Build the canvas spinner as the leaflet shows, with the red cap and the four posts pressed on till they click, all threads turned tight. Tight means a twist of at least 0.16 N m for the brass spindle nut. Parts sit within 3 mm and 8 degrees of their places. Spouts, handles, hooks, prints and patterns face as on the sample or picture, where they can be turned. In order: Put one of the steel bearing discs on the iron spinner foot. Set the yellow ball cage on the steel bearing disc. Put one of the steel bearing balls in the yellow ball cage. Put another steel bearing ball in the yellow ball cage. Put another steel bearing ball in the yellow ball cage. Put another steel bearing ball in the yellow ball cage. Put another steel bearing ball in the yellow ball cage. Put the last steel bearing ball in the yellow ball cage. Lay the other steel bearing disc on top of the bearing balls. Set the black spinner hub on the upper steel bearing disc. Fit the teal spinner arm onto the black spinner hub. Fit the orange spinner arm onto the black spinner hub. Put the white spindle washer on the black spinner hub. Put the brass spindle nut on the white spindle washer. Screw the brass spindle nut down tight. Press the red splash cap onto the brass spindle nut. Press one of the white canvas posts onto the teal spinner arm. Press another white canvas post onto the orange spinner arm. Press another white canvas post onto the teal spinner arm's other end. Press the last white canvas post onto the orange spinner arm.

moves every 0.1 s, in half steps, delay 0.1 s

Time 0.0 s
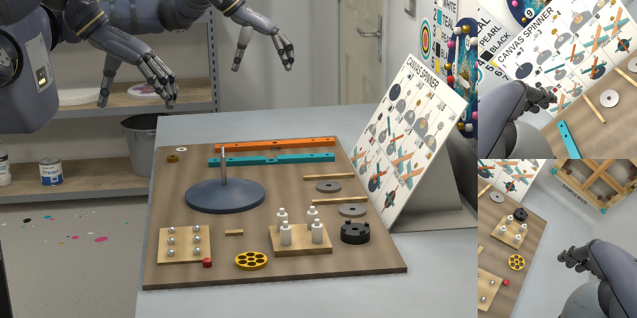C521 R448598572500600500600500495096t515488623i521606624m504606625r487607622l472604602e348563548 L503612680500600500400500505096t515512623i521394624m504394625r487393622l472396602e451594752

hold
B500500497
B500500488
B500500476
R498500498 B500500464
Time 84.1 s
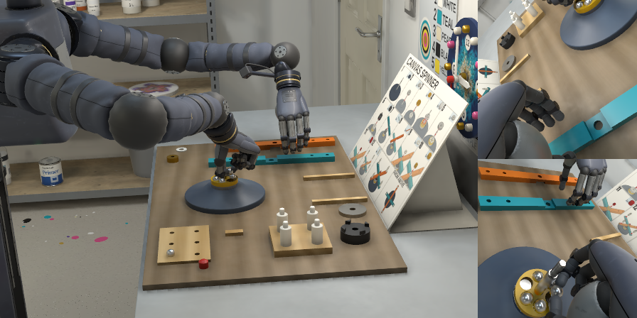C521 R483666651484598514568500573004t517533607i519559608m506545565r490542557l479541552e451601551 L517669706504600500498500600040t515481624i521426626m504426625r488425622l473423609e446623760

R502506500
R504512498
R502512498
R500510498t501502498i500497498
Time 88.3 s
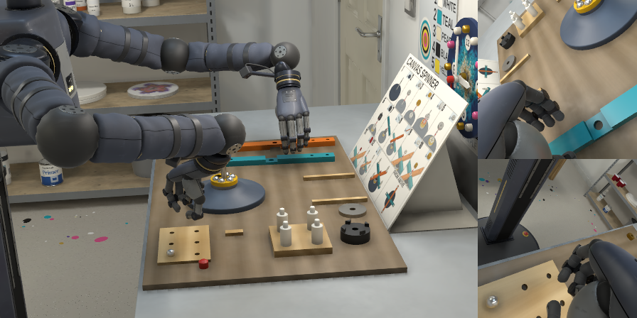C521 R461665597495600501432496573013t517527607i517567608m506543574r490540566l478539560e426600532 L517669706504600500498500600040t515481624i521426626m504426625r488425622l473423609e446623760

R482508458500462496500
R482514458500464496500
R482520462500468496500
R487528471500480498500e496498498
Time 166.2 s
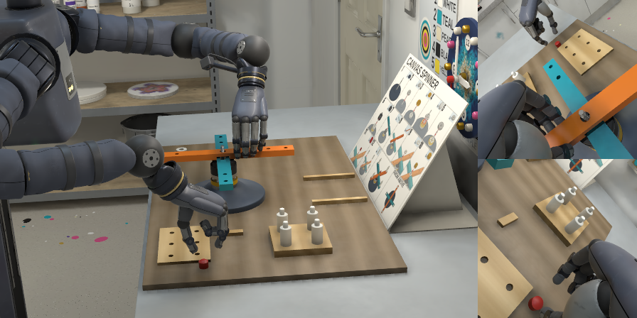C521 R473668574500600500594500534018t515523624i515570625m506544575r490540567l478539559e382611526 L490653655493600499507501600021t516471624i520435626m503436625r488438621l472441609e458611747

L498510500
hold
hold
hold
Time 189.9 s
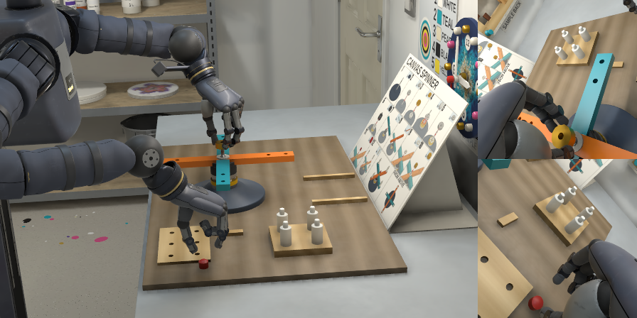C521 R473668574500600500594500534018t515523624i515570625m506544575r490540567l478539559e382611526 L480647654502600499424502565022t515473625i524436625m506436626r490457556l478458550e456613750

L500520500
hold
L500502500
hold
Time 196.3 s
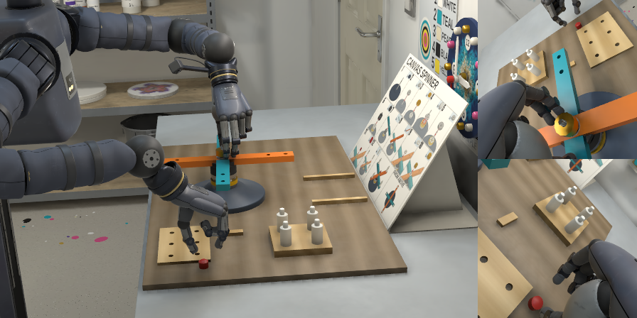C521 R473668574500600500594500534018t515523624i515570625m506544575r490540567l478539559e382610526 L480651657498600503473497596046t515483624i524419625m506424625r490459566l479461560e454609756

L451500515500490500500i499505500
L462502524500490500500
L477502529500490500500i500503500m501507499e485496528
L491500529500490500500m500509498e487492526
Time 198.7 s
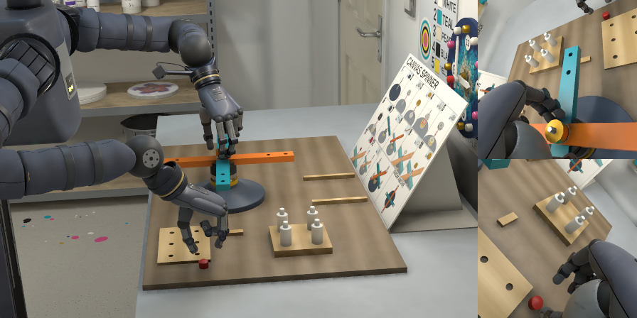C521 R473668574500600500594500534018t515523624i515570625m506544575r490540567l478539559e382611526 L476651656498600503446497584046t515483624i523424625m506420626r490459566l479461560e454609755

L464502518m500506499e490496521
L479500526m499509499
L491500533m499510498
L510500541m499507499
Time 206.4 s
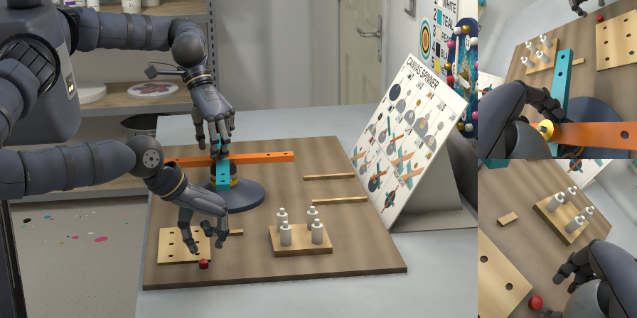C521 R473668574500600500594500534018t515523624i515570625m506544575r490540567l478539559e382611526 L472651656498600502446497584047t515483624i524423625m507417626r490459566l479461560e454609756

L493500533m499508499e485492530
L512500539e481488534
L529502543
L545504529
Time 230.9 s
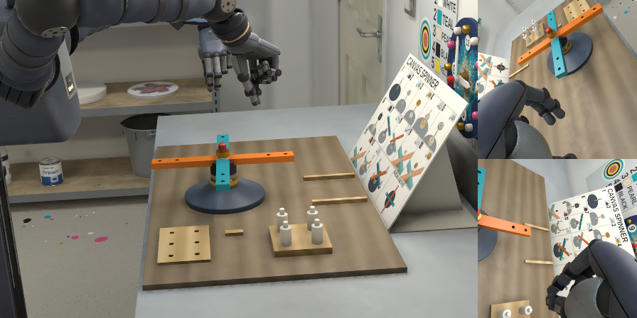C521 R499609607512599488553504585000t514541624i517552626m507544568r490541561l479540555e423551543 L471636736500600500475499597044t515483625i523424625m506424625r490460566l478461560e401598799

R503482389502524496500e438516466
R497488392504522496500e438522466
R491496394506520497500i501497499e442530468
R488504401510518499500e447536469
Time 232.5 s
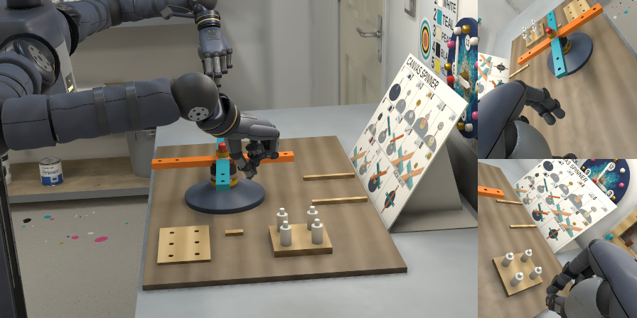C521 R496629564507597521571480568000t514541624i518552626m507544568r490541561l479540555e399592524 L471635735500600501475499597044t515483625i523424625m506424625r490460566l478461560e401598799

R522530556506480501500e549532509
R522522560504478500500e549522511
R521516562502478500500e556514514
R518510560500476500500e556504516
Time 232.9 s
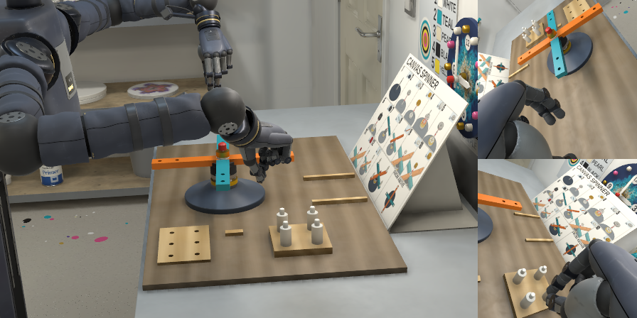C521 R501635576503597526560478577000t514541624i518552626m507544568r490541561l479540555e409599526 L471636735500600501475499597044t515483625i523424625m506424625r490460566l478461560e401598799

R518508558496476500500e554500518
R518504554494478499500e550496519
R515500551492480499500e548488519
R515496545492480497500e546480519
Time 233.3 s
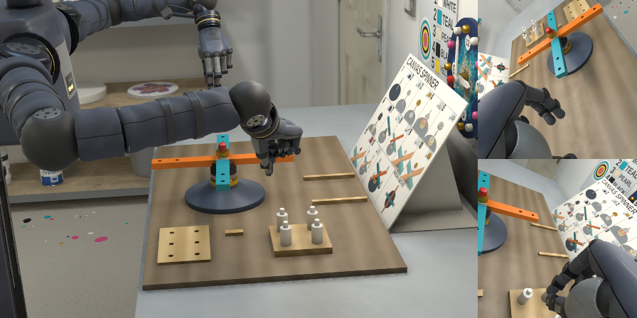C521 R504637589498597523545480587000t514541624i518552626m507544568r490541561l479540555e421600530 L471636735500600501475499597044t515483625i523424625m506424625r490460566l478461560e401598799

R512494541492480497500e542480520
R510494535490482497500e540478520
R509492529488484497500e534476519
R508490523488486497500e530474517 Le502496500
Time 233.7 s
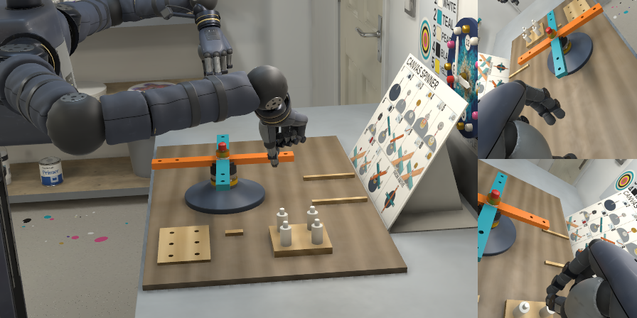C521 R507636597497599515532487594000t514541624i518552626m507544568r490541561l479540555e430595534 L471636736500600501475499597044t515483625i523424625m506424625r490460566l478461560e401598799

R508492519490488497500e526474517
R508492515490490497500e522472516
R507490511490492497500e520478514
R505490510492492497500e515478512
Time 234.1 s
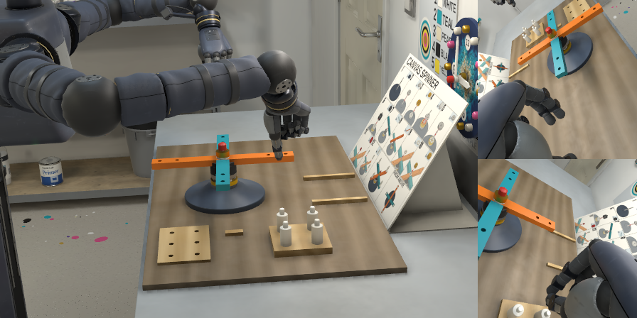C521 R509634601499600506523494597000t514541624i518552626m507544568r490541561l479540555e436589538 L471636736500600501475499597044t515483625i523424625m506424625r490460566l478461560e401597799

R505492508494494499500e509480509
R502494504494496499500e511486509
R502496502496496498500
R502498502
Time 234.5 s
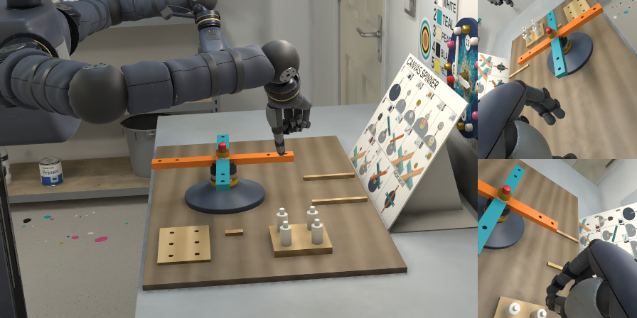C521 R510632602500600501519499598000t514541624i518552626m507544568r490541561l479540555e439586540 L471635736500600501475499597044t515483625i523424625m506424625r490460566l478461560e401597799

hold
hold
R498502500498500500500
R498516500t501501499i500500499m500500501
R500536500t500490500i498510501m500500503r500500502l500500502
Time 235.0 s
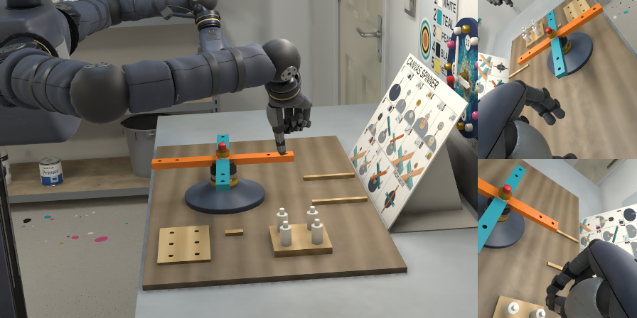C521 R510632602500600501518499598000t514541624i518552626m507544568r490541561l479540555e439585541 L471636735500600501475499597044t515483625i523424625m506424625r490460566l478461560e401597799

R500562500t500480500i498520501m500500505l500498503
R500580500t500480500i498520500m500500505r500500502l500499504e502524500
R500586500t500487500r500500502e506522503
R498578500t500495500i499505499r500500502
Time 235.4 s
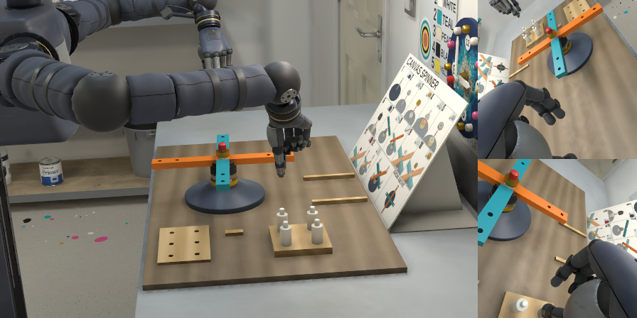C521 R510645602500600500518500598017t514524624i516569626m507544573r490541563l479539558e440589541 L471636735500600501475499597044t515483625i523424625m506424625r490460566l478461560e401597799

R498560500i499501500r500500502
R500540500t500501500
R500518500i500499500
hold
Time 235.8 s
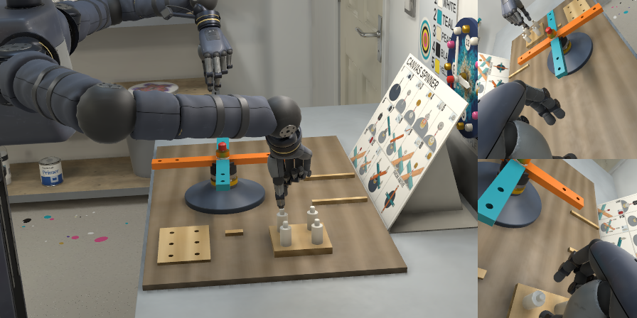C521 R510658602500600500518500598024t514520624i515574626m507544574r490541565l478539560e441594541 L471636736500600501475499597044t515483625i523424625m506424625r490460566l478461560e401597799

Ri500499500
Rt501501501i500499500
R500500500
hold
R500508500
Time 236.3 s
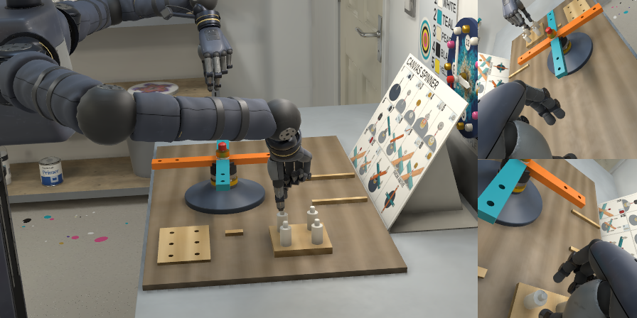C521 R510659602500600500518500598022t515521625i515573626m507544574r490541565l478539560e441594541 L471636736500600501475499597044t515483625i523424625m506424625r490460566l478461560e401597799

R500522502
R500532504
R500538502
R500534502
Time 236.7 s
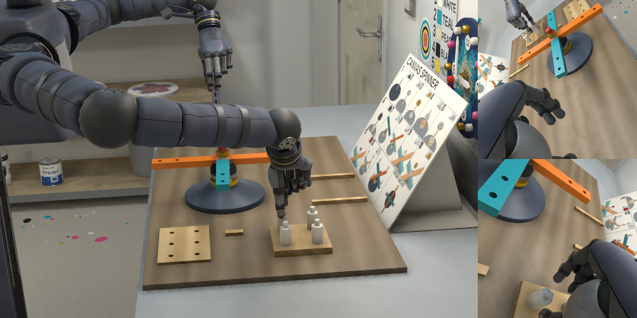C521 R510664602500600500518500598022t515521625i515573626m507544574r490541565l478539560e441596542 L471636736500600501475499597044t515483625i523424625m506424625r490460566l478461560e401597799

R500524500
R500512500
R498506500
hold
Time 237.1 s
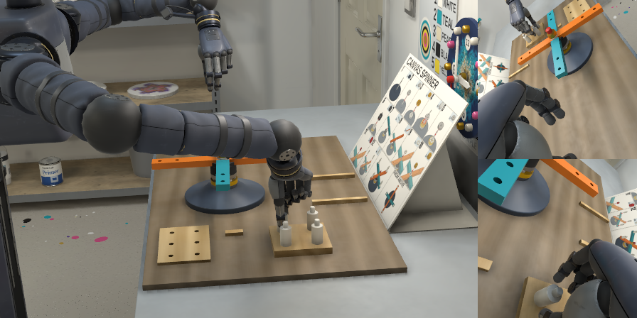C521 R510669603500600500518500598022t515521625i515573626m507544574r490541565l478539560e442598543 L471636735500600501475499597044t515483625i523424625m506424625r490460566l478461560e401597799

hold
Rt500506500i500495500
hold
Rt500505500i500494500
Rt500505500i500494500
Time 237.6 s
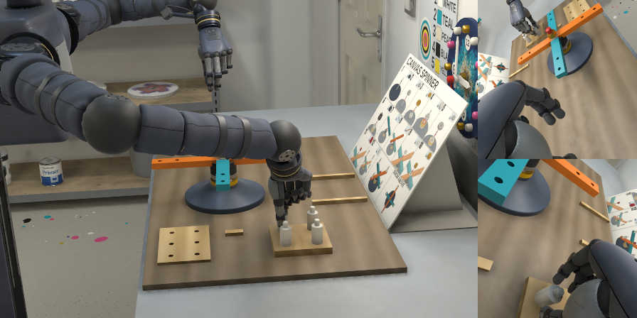C521 R510669603500600500518500598016t515526625i515569626m507544574r490541565l478539560e442599543 L471636736500600501475499597044t515483625i523424625m506424625r490460566l478461560e401597799

Rt500505500i500494500
Rt499505500i500494500
Rt500501499i500498499
Rt500507498i501493498m500500499l500500499
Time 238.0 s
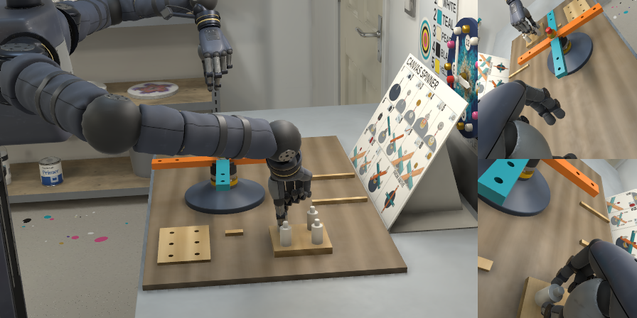C521 R510669603500600500518500598009t515530625i515564626m507544574r490541565l478539560e442599543 L471636736500600501475499597044t515483625i523424625m506424625r490460566l478461560e401597799

Rt501513496i502487496m500500497r500500497l501500497
Rt502517495i503484495
Ri502485495m500500497r500500497l501501497
Ri502485495m500500497r500500497l501500498
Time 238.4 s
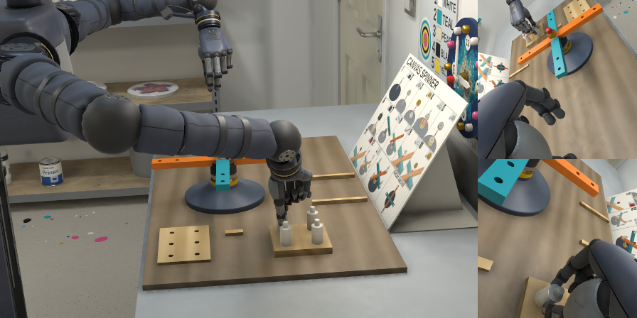C521 R510669603500600500518500598007t515531624i516562625m507544572r490541563l479539557e442599543 L471636736500600501475499597044t515483625i523424625m506424625r490460566l478461560e401597799

Rm500500497l500500498
Rm500500497r500500497l500500498
hold
R500492500m500500497r500501497l500501498
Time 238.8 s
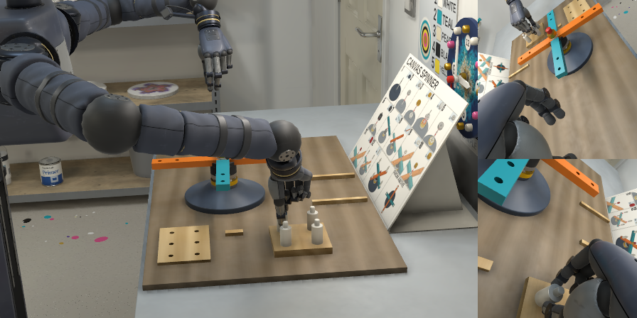C521 R510669603500600500518500598007t515531624i515562625m507544568r490540560l479540554e442599543 L471636736500600501475499597044t515483625i523424625m506424625r490460566l478461560e401597799

R500480500e502486500
R496466502m500500497l500501498
R492450505m500500497r499501498
R477438512
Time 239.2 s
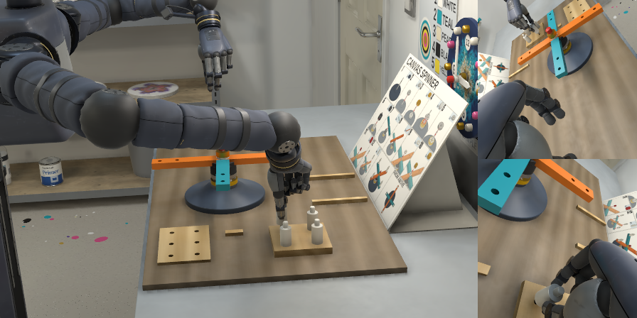C521 R509663603500600500518500598007t515531624i515562625m507544565r490541557l478541552e442596542 L471636736500600501475499597044t515483625i523424625m506424625r490460566l478461560e401597799

R455432527
R434434539
R424442544e468472479
R420454546e470476481
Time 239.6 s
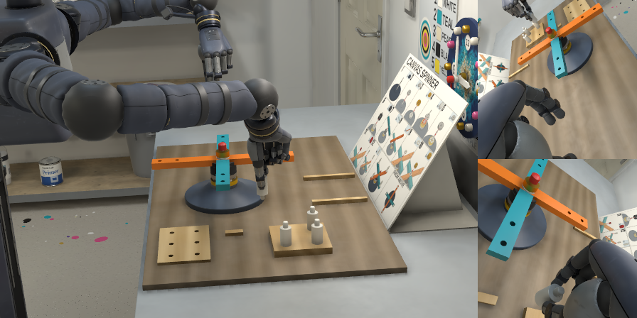C521 R499649609500600500518500598007t515531624i515562625m507544563r490542556l478541551e436591538 L471636735500600501475499597044t515483625i523424625m506424625r490460566l478461560e401597799

R422460546e474480487
R436470539
R457484527
R477494514
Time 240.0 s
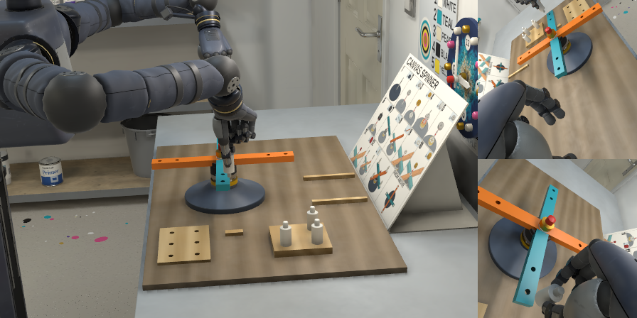C521 R483642618500600500518500598007t515531624i515562625m507544563r490542556l478541551e430587535 L471636736500600501475499597044t515483625i523424625m506424625r490460566l478461560e401598799

R490500505
hold
hold
R500508500
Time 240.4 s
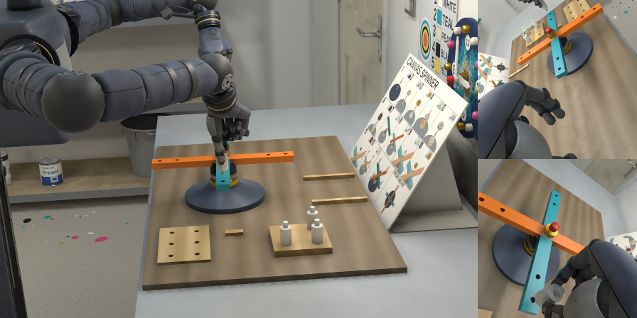C521 R481642619500600500518500598007t515531624i515562625m507544563r490542556l478541551e430586534 L471636735500600501475499597044t515483625i523424625m506424625r490460566l478461560e401598799

R498514502502500502500
R498516502
R498516500502500502500
R498516500
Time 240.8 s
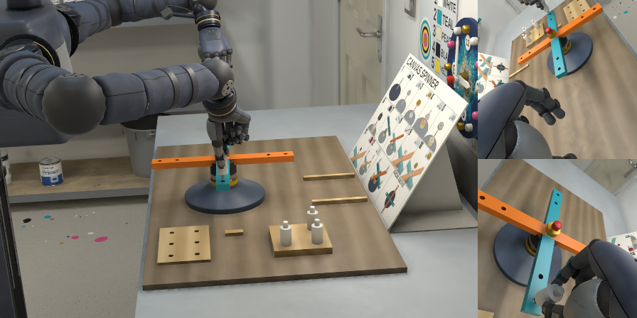C521 R481644620499600501518499598007t515531624i515562625m507544563r490542556l478541551e430587534 L471636735500600501475499597044t515483625i523424625m506424625r490460566l478461560e401598799

R500514500
R500518500
R500520500
R500512500
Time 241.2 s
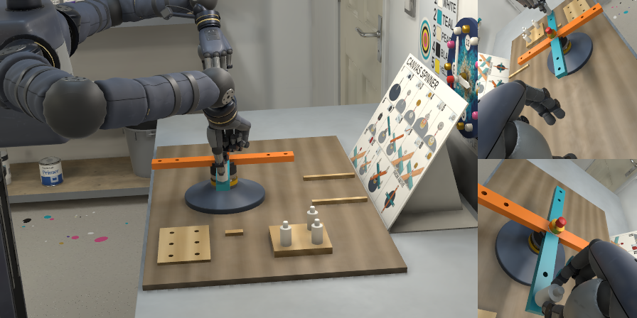C521 R481648620499600502519499598007t515531624i515562625m507544563r490542556l478541551e430589534 L471636736500600501475499597044t515483625i523424625m506424625r490460566l478461560e401598799

R500504500
hold
hold
Rt503521493i503481493r500501500
R500502500502498500500t505535484i507467484m500500501r500501501
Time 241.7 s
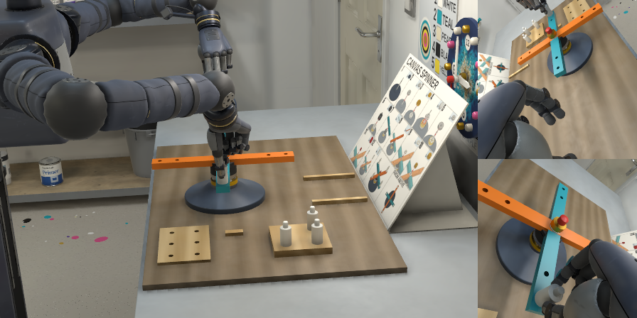C521 R481649620499600502518499598007t515531624i515562625m507544563r490542556l478541551e430589534 L471636735500600501475499597044t515483625i523424625m506424625r490460566l478461560e401598799

R504506498506496499500t507546474i510458473
R508512495510494501500i510457473m500501500r500501500
R508514495508496501500t507546473i510457472l500501500
R504516498504498500500t507545474r500500499
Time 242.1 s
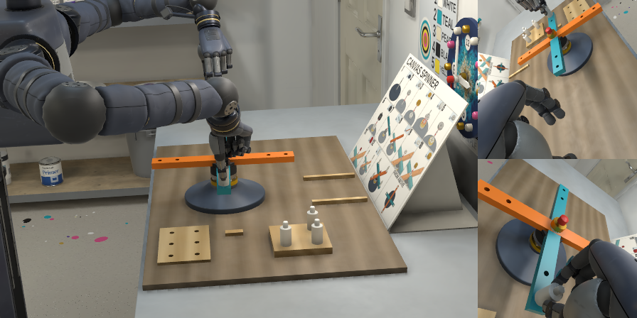C521 R482650619498600507515494599005t515533624i515562625m507545563r490543557l478541551e430591534 L471635735500600501475499597044t515483625i523424625m506424625r490460566l478461560e401598799

R502520502502498500500
R500524502
R500526502
R498528502
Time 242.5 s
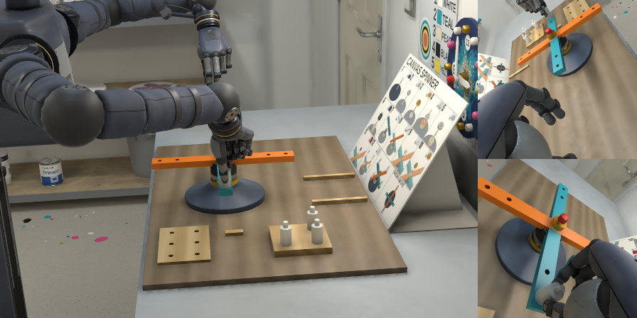C521 R482652619499600508514492599005t516534623i515563625m507545563r490543556l478542551e430592534 L471635735500600501475499597044t515483625i523424625m506424625r490460566l478461560e401598799

R498528504
R498528504
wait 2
R498516504t505538480i508461479m500500499l500500499
R498506504t504531486i507467485
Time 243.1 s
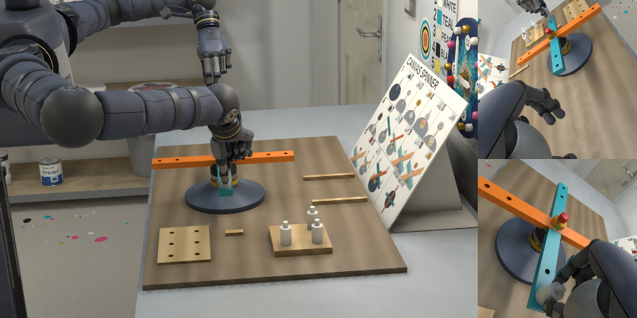C521 R482652619500600509515491599005t515534623i515563624m507545563r490543556l478542551e430592534 L471635735500600501475499597044t515483625i523424625m506424625r490460566l478461560e401598799

R498496504496500502500t503526489i505472489
R499488506492500501500t502523492i504476492
R499486506490500499500t502520493i504478493e511480507
R499486506492500499500t502515495i503485495
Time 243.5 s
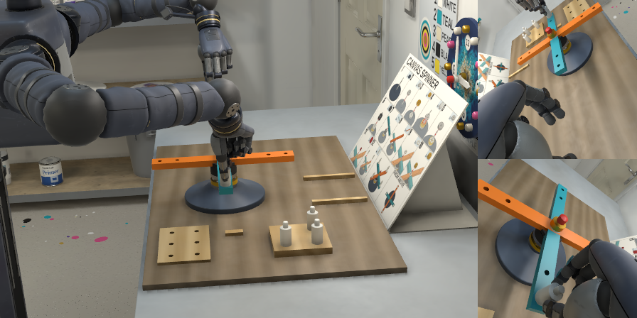C521 R482650619499600506514494599006t515532624i515562625m507545562r490543556l478542550e430591534 L471636736500600501475499597044t515483625i523424625m506424625r490460566l478461560e401598799

R498492502t501506498i501495498
R500498500498500500500t500500499i499501500
Rt499499500i499502500
Rt500498500i500503500
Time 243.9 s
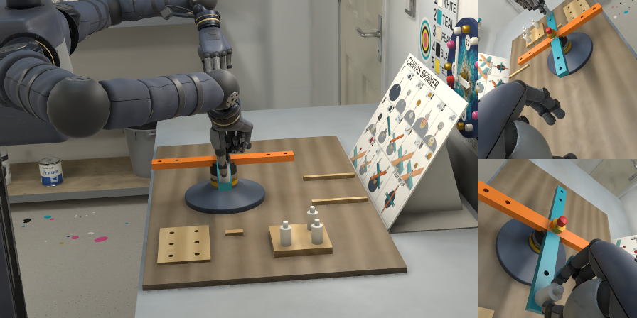C521 R482648620499600502515498599008t516531624i516563625m507545562r490543556l478542550e431589535 L471636736500600501475499597044t515483625i523424625m506424625r490460566l478461560e401597799

Rt500497500i500504500
Rt500491500i500509500m500499505r500500503l501498503
Rt500492500i500506500m500498507r500499504l501497504
Rt500495500m499498508r500498507l500499504
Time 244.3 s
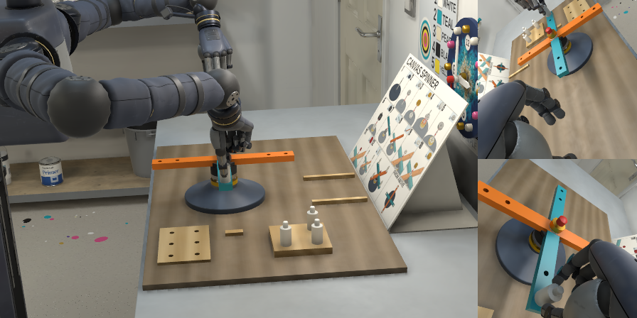C521 R482648620499600502515498599016t515526624i515569626m507545563r490543557l478541551e432589535 L471636736500600501475499597044t515483625i523424625m506424625r490460566l478461560e401597799

Rm499500506l500499503
Rm499501505r500501503
Rm500500502r500500502l501500502
Rm500500502r500500502l501500502
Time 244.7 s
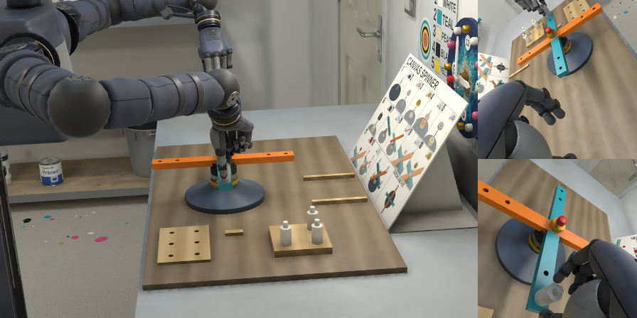C521 R482648620499600502515498599022t515521624i515573626m506543572r490541563l478539556e432589535 L471636736500600501475499597044t515483625i523424625m506424625r490460566l478461560e401597799

Rr500499502
Rl500500502
R502498500
R510488497l500500502
R525482491500504500500
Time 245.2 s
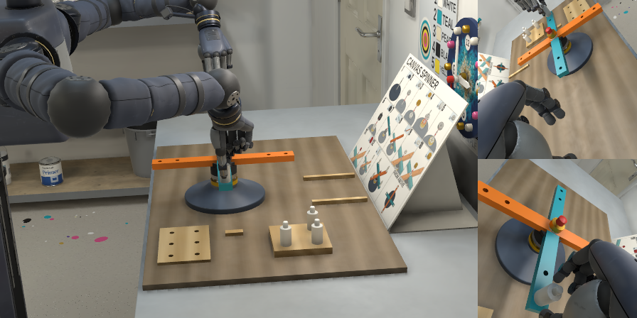C521 R483648620499600502515498599022t515521624i515573626m506543574r490541566l478539559e432589535 L471636735500600501475499597044t515483625i523424625m506424625r490460566l478461560e401597799

R554490478500510500500
R581504469498516500500
R593512466498520500500
R595514464498520498500e533502523
